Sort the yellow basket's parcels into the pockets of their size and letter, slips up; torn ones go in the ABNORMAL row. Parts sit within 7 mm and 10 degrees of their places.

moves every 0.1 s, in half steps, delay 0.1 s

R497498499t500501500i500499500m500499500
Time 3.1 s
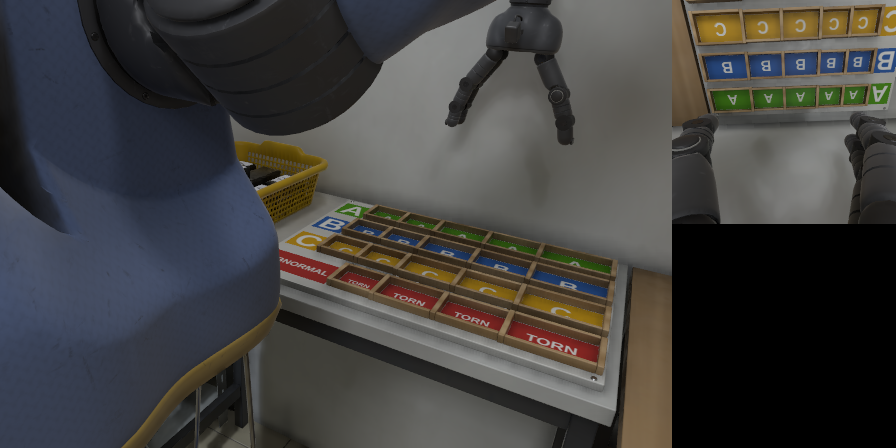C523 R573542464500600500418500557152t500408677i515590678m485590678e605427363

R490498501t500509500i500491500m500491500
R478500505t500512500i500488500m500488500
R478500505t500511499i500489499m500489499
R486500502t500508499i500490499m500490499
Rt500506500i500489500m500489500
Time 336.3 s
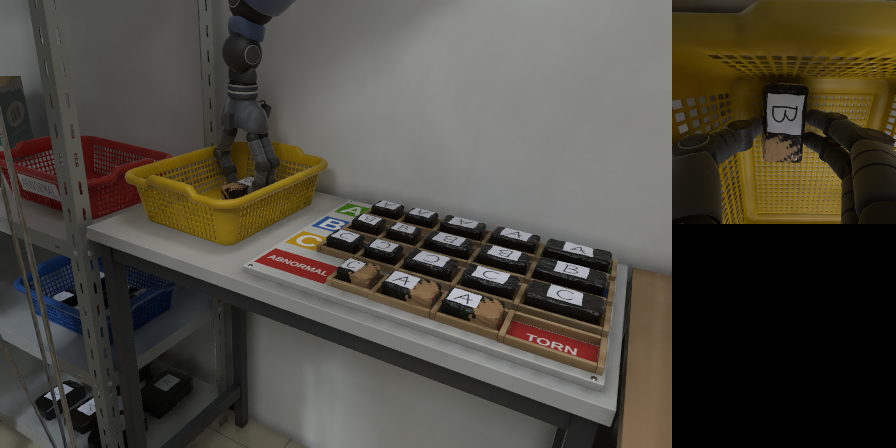C523 R456591519500600501584500445048t500464677i515535678m485535678e526454454

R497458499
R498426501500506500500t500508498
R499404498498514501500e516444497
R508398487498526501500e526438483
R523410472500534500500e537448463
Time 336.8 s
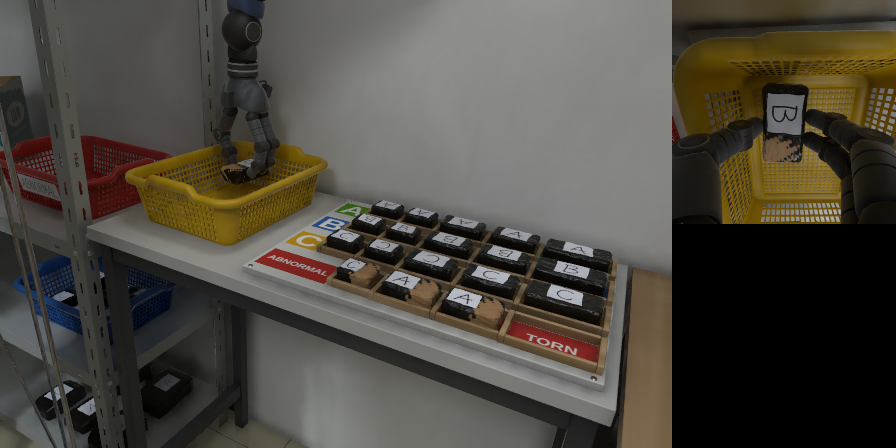C523 R456578519500600501581500441047t500464677i515534678m485535678e529446453

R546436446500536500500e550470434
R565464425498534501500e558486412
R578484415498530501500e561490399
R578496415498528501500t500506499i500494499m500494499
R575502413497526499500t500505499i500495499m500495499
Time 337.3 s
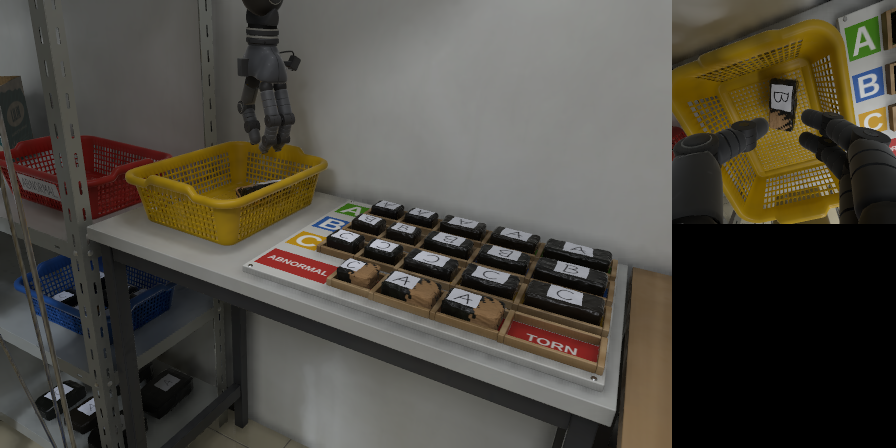C523 R469564504500600501560501420035t500471675i515529677m485529677e542438435

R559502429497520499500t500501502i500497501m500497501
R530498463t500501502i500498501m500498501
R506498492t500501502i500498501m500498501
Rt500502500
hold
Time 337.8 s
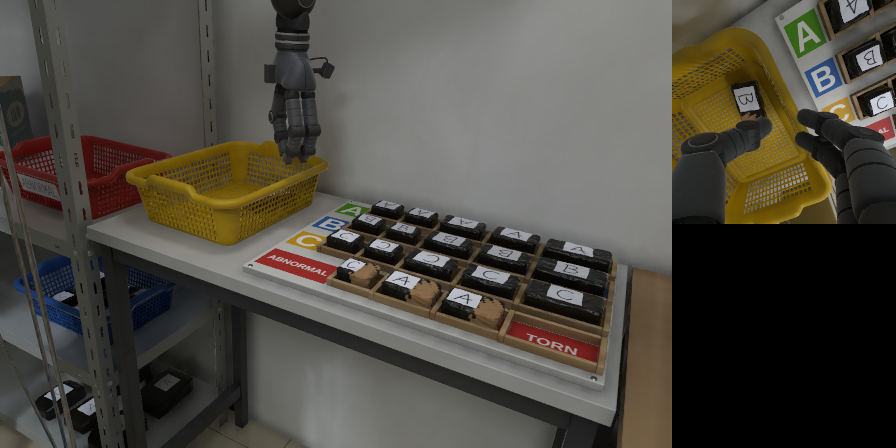C523 R482565490500600500549500413027t500475676i515524678m485525678e550438418

R490500507497496499500t500496500i500504500m500504500
R483502514495492497500t500488500i500512500m500511500
R476504522494488495500t500485500i500515500m500515500
R474506525494488494500e471482568
R474506525492488494500t500494500e466464578
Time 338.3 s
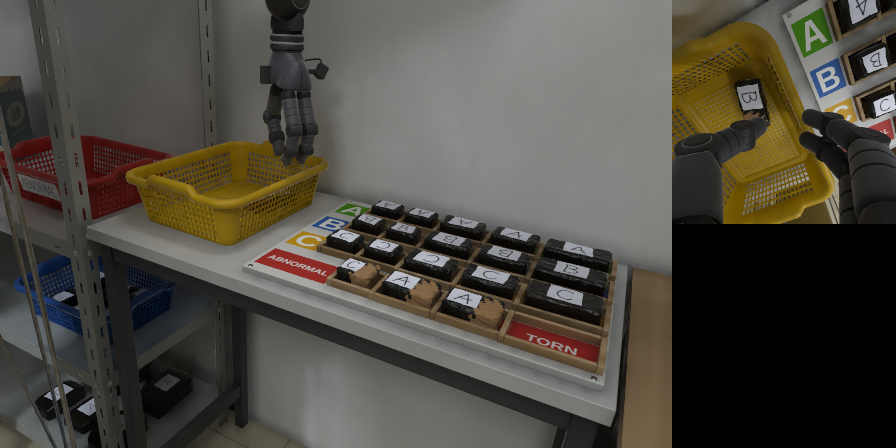C523 R479566493501600497553497415045t500465676i515533678m485533678e547438424

R476504524492488494500e464474572
R476504522494486494500
R475508520494488494500
R476508522494488494500
R474506523494488494500e459486563
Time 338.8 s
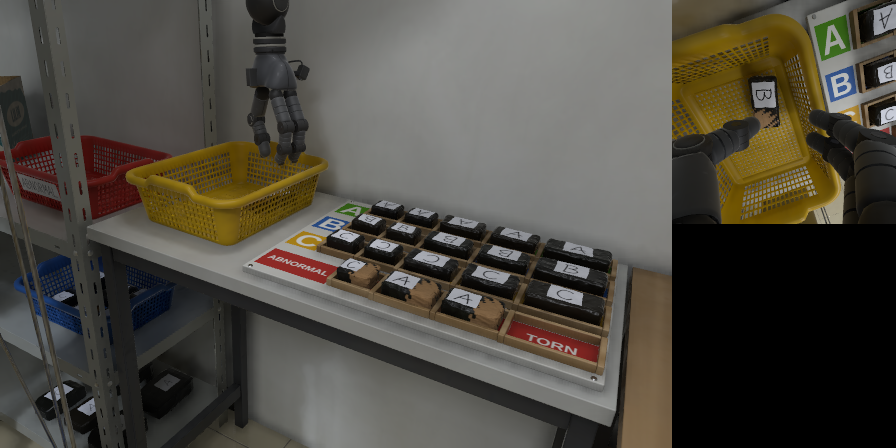C523 R474568499507599491562489422057t500460676i515539678m485539678e538433442

R477504520494490495500e458472561
R482500516496492495500e468474546
Re485492519
R496498501
hold
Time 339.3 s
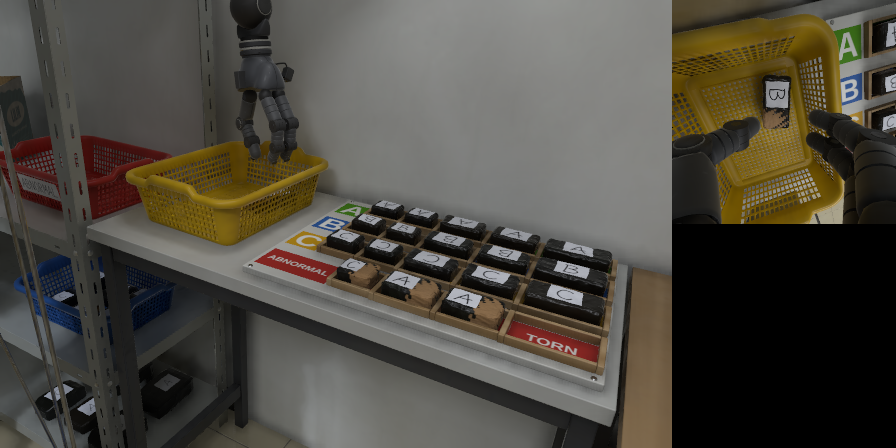C523 R469570504512598488567483428057t500460676i515539678m485539678e530429455

hold
R497514499
R496530499
R497552499498498501500
R497562499
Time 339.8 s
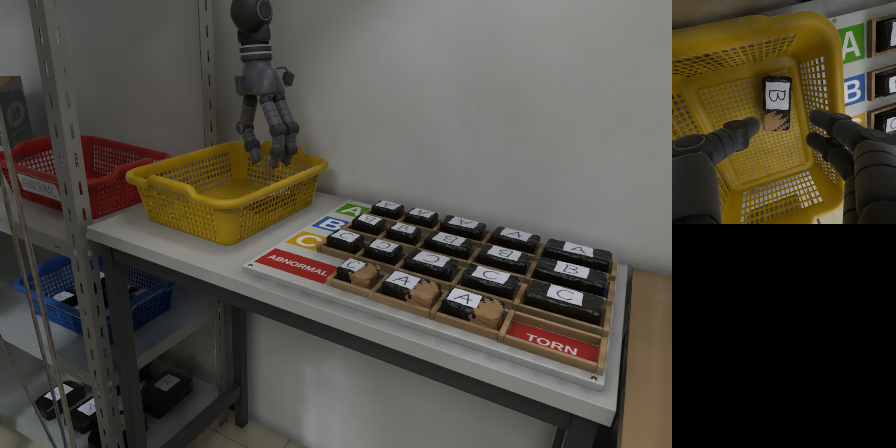C523 R469573504512598488567483428057t500460676i515539678m485539678e529431455

R497562499501498502500
R497554499
R499540498e494528502
R497532499e493522504
R496524501e495514504
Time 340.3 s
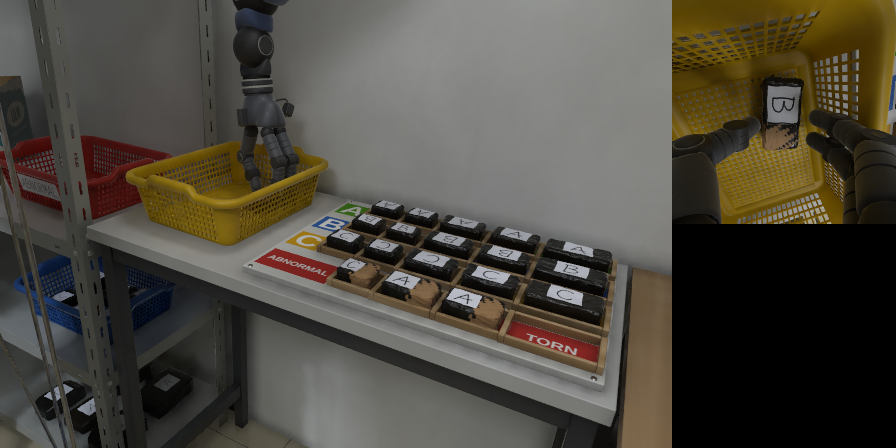C523 R470588504511599487568483429057t500460676i515539678m485539678e527442456

R496520499e497518499
R496512501505500503500e510514484
R494502502511500507500
R495494504514500512500
R493492504515500514500
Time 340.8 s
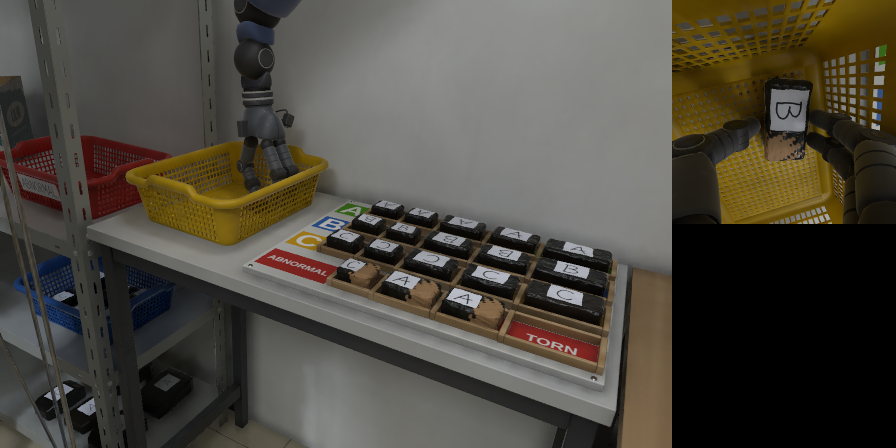C523 R469592504509599491568487428057t500460676i515539678m485539678e528445454

R493494504512500511500
R493496504506500506500t500504500i500496500m500496500
R493496504504500505500t500512500i500488500m500488500
R497496503504500505500t500512500i500488500m500488500
R497498499t500501500i500499500m500497500
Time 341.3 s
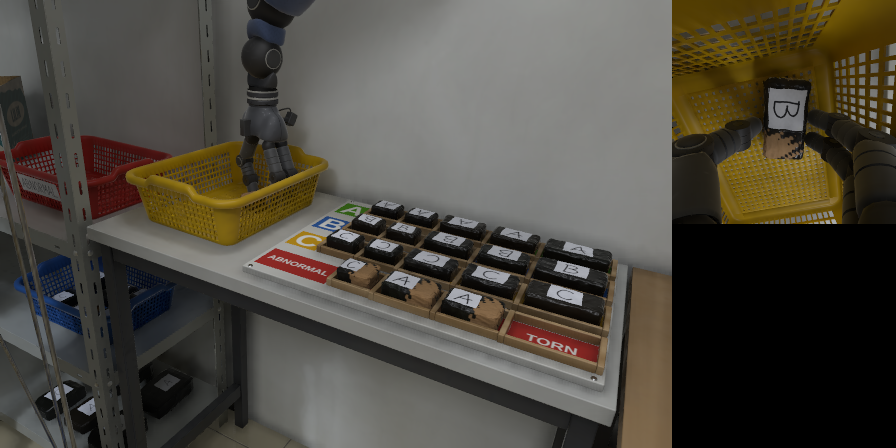C523 R468592506501600499569499428049t500464677i515536678m485535678e534445446

Rt500503499i500499499m500499499
R497498499502500499500t500507497i500497498m500497498
Rt500510497i500495498m500495498
Ri500494499
Ri500493499m500493499
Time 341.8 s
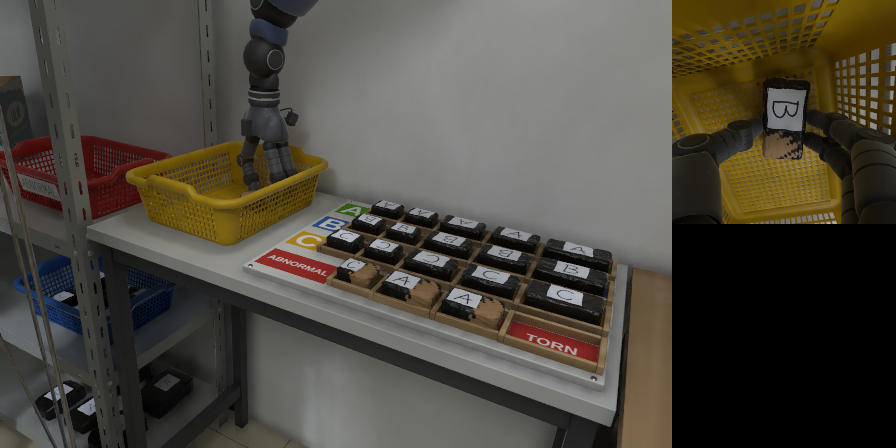C523 R468592506500600501569501428048t500465676i515535678m485535678e535445444

hold
hold
R496496501
hold
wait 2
R497480499
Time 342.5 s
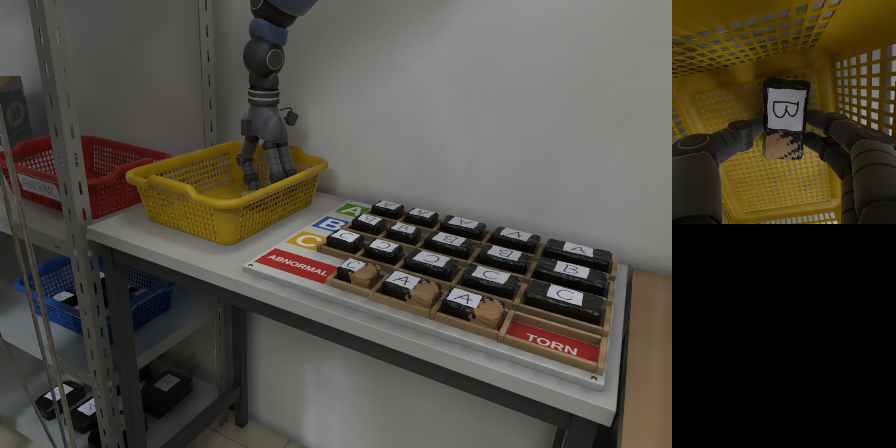C523 R468591506500600501569501428047t500465676i515535678m485535678e535445444

R497458499
R498430501500506500500
R499412496498512501500
R507400489500524500500e522440476
R519406475499532498500
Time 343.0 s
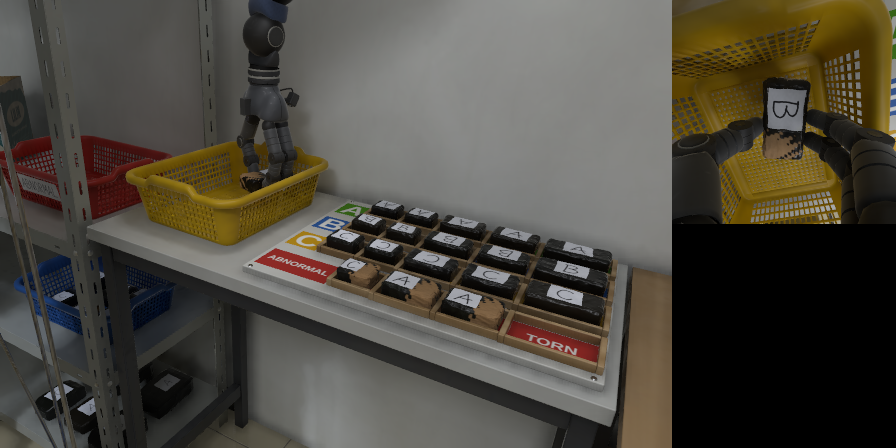C523 R468579506499600501566501425047t500465676i515535678m485535678e538438442

R540430454498536501500
R561458433498534501500
R573486418498528501500
R575496413500524500500e545490391
R574502414500522500500
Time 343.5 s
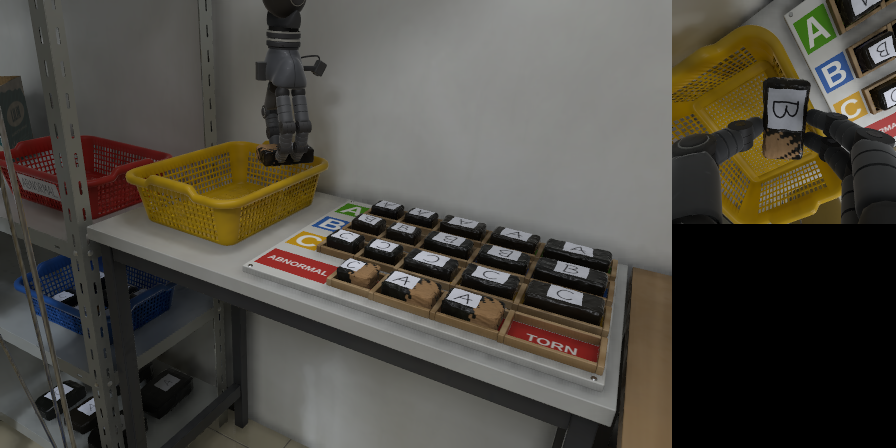C523 R480564492500600501542501409047t500465676i515535678m485535678e548429424

R570500417497522499500
R572502416497524499500
R573504418499524498500
R572506416500522500500e521498380
R574506414498522501500e517496379
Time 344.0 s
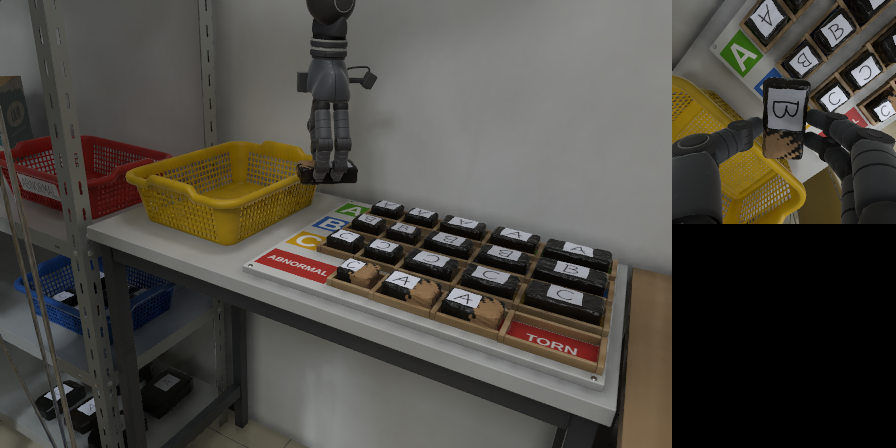C523 R500565471500600501522501403047t500465676i515535678m485535678e557428394

R574506416497522499500e511500383
R572510416499522498500e506500385
R571508419499522498500e502498386
R575504418499522498500e496498386
R572506416499522498500e492500387
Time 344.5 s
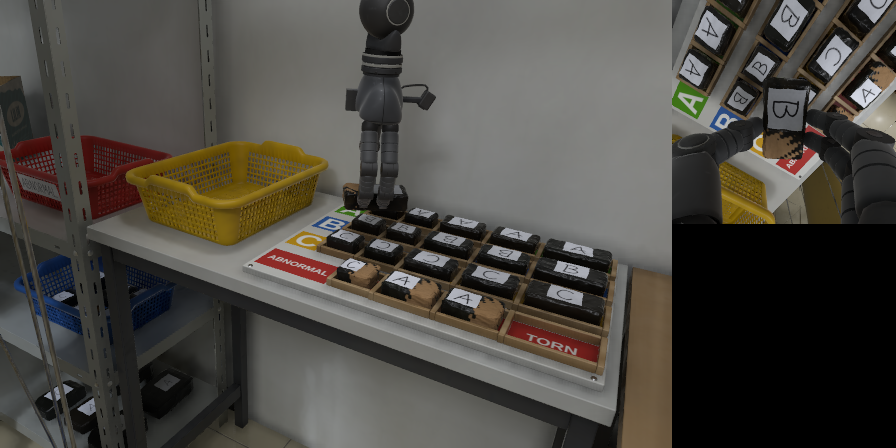C523 R520568449500600501503501400047t500465676i515535678m485535678e559427364

R572508416500522500500e487500391
R572508416500522500500
R574506416499524498500
R574506416499524498500
R575506418499522498500
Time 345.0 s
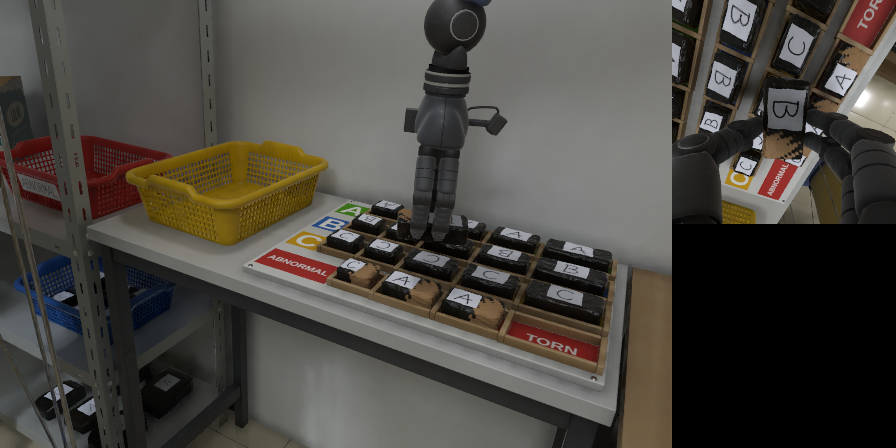C523 R540571427500600501482501402047t500465676i515535678m485535678e555427335

R573506418499522498500
R572506416499522498500
R572504416500522500500
R572506416500522500500
R565512425499520498500
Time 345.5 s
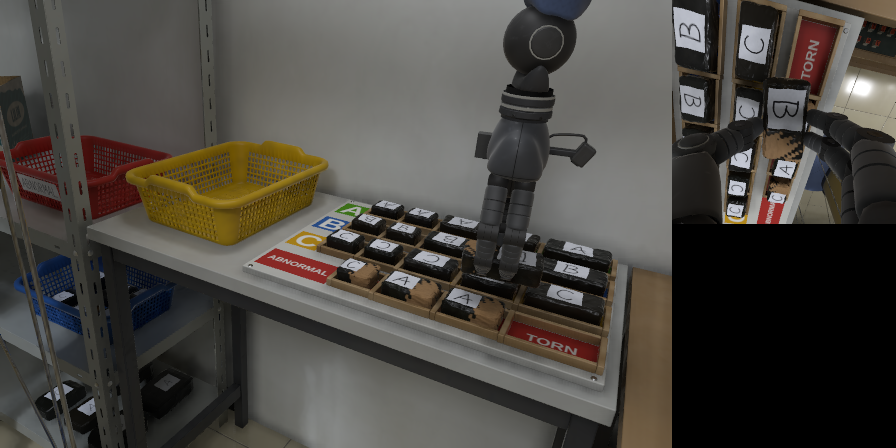C523 R560573405500600500463500407047t500465676i515535678m485535678e548428314

R555518436499518498500
R534522460499512498500
R515524483
R503514495
hold
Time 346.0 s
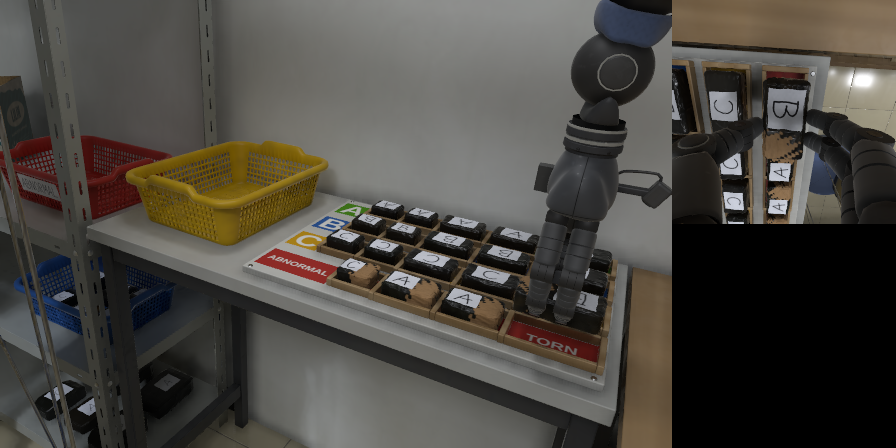C523 R572579391500600500451500413047t500465676i515535678m485535678e545428307

hold
R496496499
hold
R496506501
R497518503
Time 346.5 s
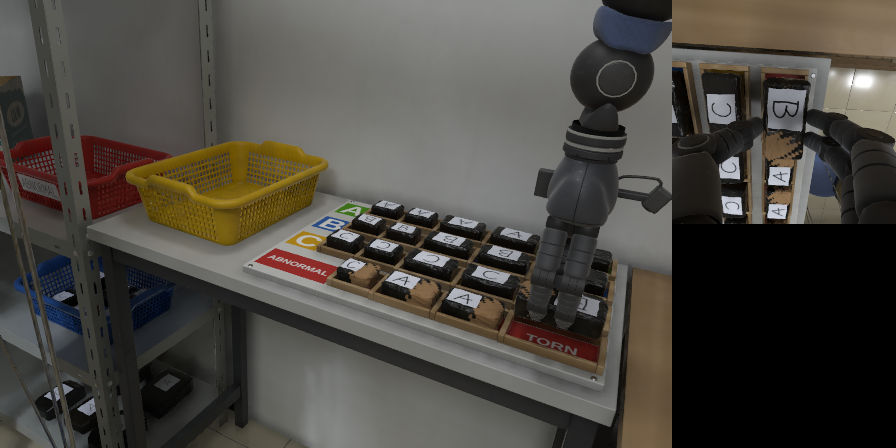C523 R572580391501600500451500413047t500465676i515535678m485535678e545429306

R497528503500502500500
R498528501
R497524499
R497520497
R496514501t500504499i500497499m500497499
